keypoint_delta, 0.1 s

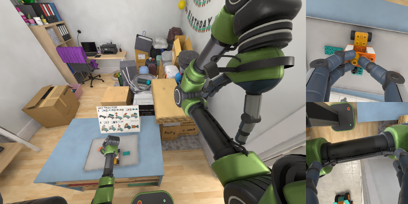R 180 203 175, 0 100 0, -8 0 100, 126, tips 0 -75 146, 12 74 147, -12 74 147. L -325 886 292, 5 100 2, -98 6 -18, 3, tips 0 10 144, 12 -10 145, -12 -10 146. Base. Camera 1794, 0 70 72, 100 0 0

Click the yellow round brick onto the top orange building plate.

R500500500 L500506499505499501496499499t500492497i500507497m500511495 B500500500
